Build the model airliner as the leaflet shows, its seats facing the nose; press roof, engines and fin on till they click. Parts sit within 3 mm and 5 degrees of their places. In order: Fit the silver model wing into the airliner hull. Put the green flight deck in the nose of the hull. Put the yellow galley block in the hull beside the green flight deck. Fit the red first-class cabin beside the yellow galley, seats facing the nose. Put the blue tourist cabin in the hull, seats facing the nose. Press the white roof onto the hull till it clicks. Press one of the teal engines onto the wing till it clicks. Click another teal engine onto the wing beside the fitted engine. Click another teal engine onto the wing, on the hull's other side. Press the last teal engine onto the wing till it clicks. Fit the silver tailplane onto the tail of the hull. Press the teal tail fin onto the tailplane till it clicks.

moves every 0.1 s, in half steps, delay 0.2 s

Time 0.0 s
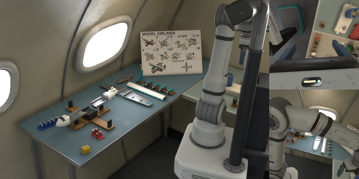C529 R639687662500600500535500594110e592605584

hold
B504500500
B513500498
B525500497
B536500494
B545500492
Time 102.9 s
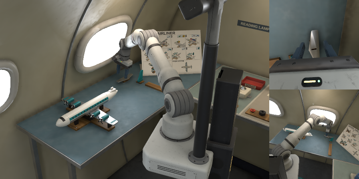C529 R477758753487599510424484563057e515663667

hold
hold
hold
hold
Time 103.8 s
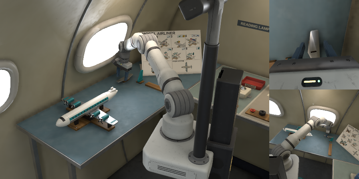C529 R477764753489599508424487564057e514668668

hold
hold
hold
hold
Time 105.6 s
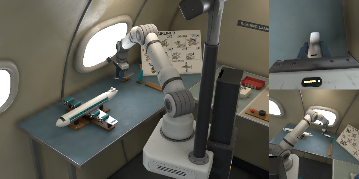C529 R471752735491599513458485590036e511644653

R468454385494580492500
R468458385496580495500
R470464387500580497500
R469470392502576499500
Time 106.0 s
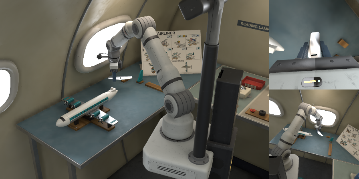C529 R465743713502600510512490599036e508632639

R472480405504568499500
R481498435502548499500
R492512462500528500500
R497514487500512500500
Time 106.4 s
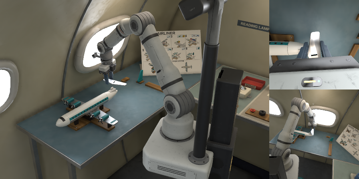C529 R459737692508599510557487581036e506625628

hold
hold
hold
hold
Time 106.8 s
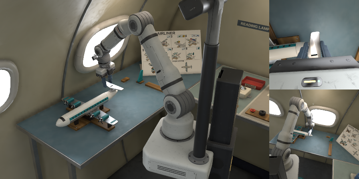C529 R458739689508599510564487576036e505626627

hold
R500506500
R501512502
R501518502
R502518499
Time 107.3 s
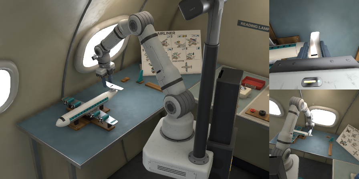C529 R458740689508599510564487576036e504626628

R502518499
R500516500
R500510500
hold
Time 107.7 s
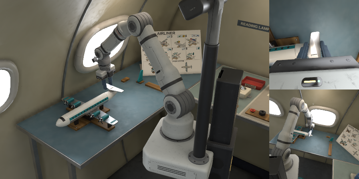C529 R458744689508599510564487576036e503627629

hold
R500500500500500500513
hold
hold
hold
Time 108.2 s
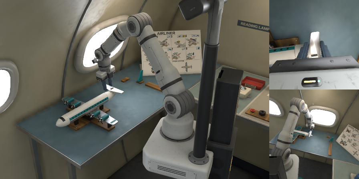C529 R458745689508599510564487576036e503628629

hold
hold
R500496500
R500482500
R504468505500504500479
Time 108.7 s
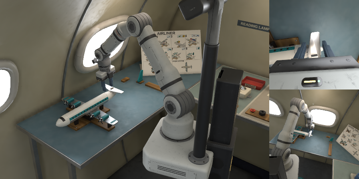C529 R458745689508599510564487576049e503628629

R524460532500522503500
R549464564500544506500
R570476592502562509500
R579488603501572510500
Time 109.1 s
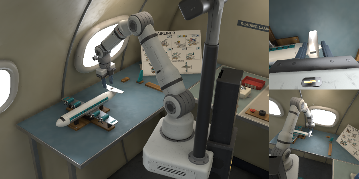C529 R461739693508599509571488570034e507626630

R583498608501578510500
R583502610499580508500
R584506612499578508500
R583508610499578508500
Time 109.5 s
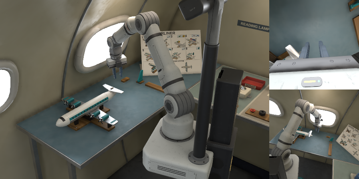C529 R477736714505600506596494526028e515631642

R583512610498578507500
R582512609498576504500
R577516600498570504500
R565518586498562504500
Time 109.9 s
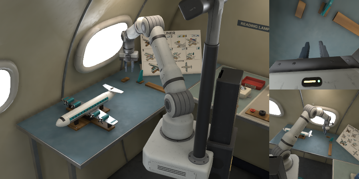C529 R494738736502600502596499472028e522642656

R547520562500544503500
R528518539500526503500
R511510517500512500500
hold
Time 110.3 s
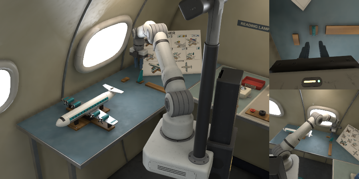C529 R506742751500600500579500439028e527654666

hold
hold
hold
R500514500
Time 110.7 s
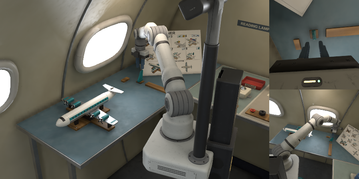C529 R507743753500600500577500436028e527655666

R500528500
R500542500
R500544500
R502546499
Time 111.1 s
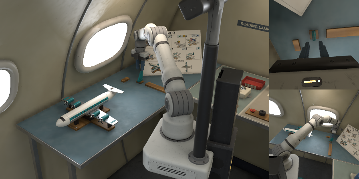C529 R507748753500600500577500436028e527657667

R500544500
R500544500
R500544500
R500538500
